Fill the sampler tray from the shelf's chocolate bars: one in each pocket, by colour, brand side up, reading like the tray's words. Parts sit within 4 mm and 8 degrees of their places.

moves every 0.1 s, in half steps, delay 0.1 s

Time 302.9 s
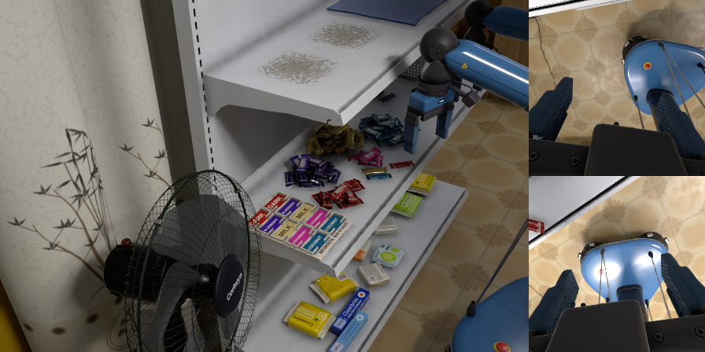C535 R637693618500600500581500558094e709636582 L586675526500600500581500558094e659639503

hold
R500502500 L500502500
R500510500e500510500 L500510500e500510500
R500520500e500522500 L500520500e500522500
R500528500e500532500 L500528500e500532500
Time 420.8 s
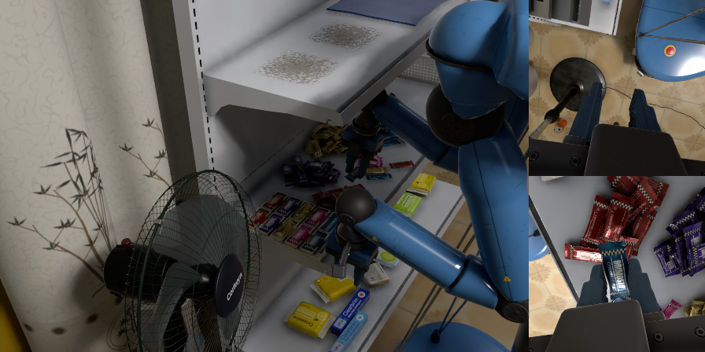C535 R551721562488599506421486560027e626697533 L538724471501598520583510445033e605690424

R443500407494496501500
R445500407494496499500
R447506410495496497500
R456536424495496493500
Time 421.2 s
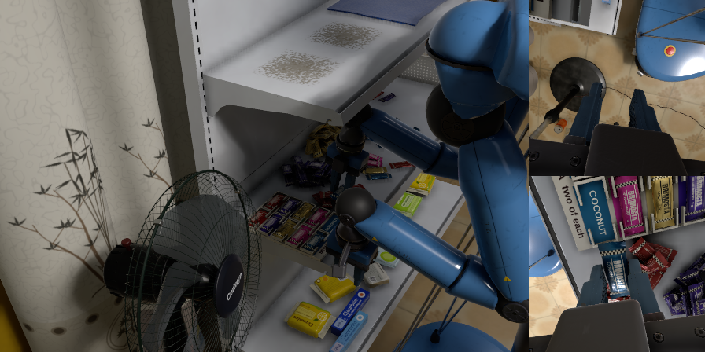C535 R539722542488599503419489558027e620696531 L538724471501598520583510445033e605690424

R468562445496498489500
R484552470496498487500
R496528489498498487500
R500510498500500492500
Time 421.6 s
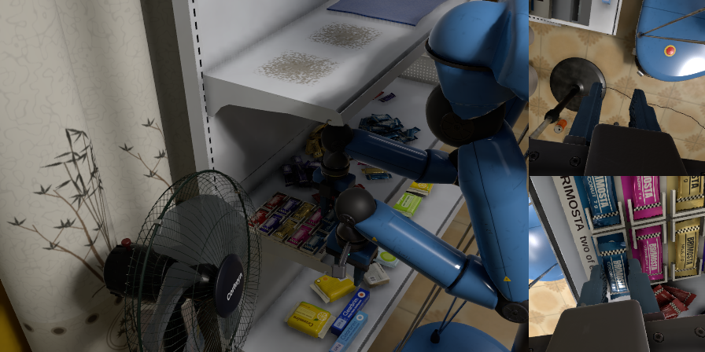C535 R534732532497600500418497557027e613695529 L538724471501598520583510445033e605690424

hold
hold
R502504500
R502510500
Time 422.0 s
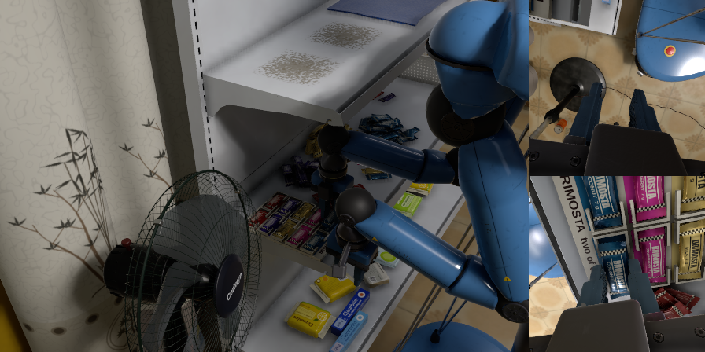C535 R534732532500600500418499557027e611694529 L538724471501598520583510445033e605690424

R502514500498500500500
R502514500
R500512502
R500510500
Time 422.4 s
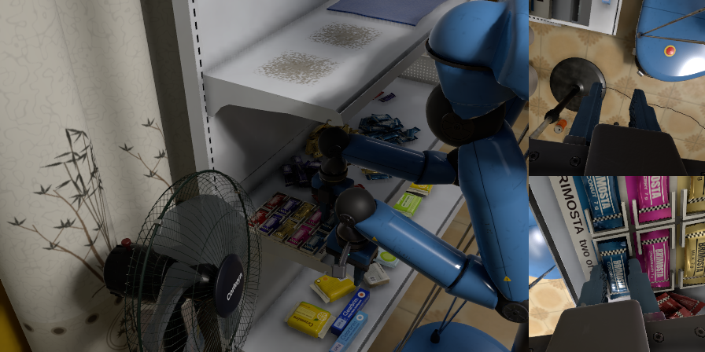C535 R534735532500600499418500557027e612695530 L538724471501598520583510445033e605690424

R500508500
R500506500500500500510
R500502500500500500506
R500502500
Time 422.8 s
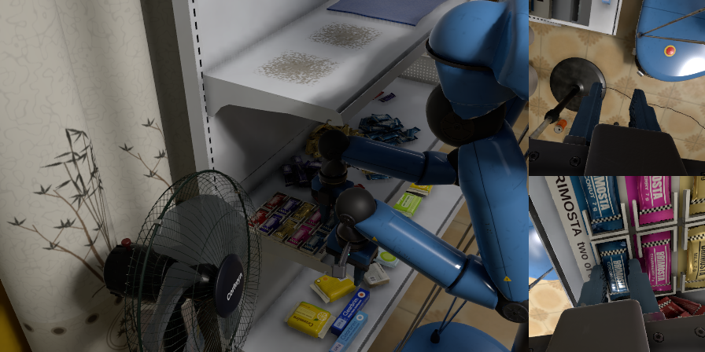C535 R534737532500600499418500557027e613695530 L538724471501598520583510445033e605690424

hold
hold
hold
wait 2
R500486500
